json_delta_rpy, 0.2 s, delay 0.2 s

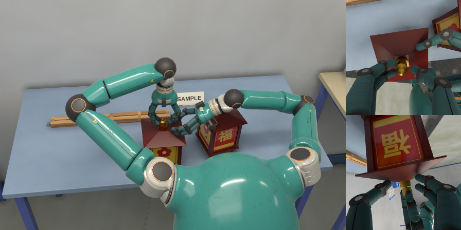R 379 131 201, 1 87 -49, -99 9 14, 50, tips 0 -34 145, 12 33 146, -12 33 147. L 378 178 233, 1 0 -100, -19 -98 0, 29, tips 0 24 145, 12 -22 146, -12 -22 147. Base. Camera -668 324 1241, 72 -12 -68, -14 -99 3

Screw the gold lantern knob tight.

{"right": {"grip": 0.41}, "left": {"position": {"x": 0.4, "y": 0.3, "z": 0.3}, "rotation": {"roll": 0.0, "pitch": 0.1, "yaw": 25.1}}}
